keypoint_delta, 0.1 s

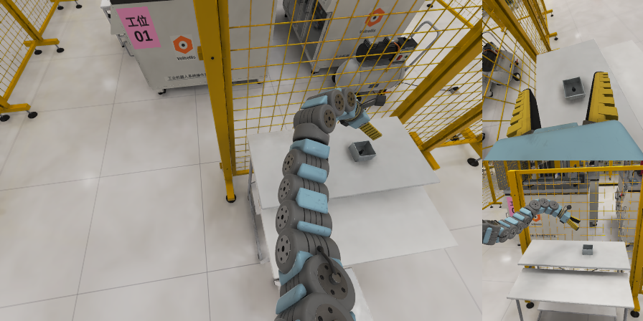R 462 588 476, 80 59 13, 16 0 -99, 92. Camera 1540, 0 88 48, 100 0 0

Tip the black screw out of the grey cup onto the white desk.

R500522500
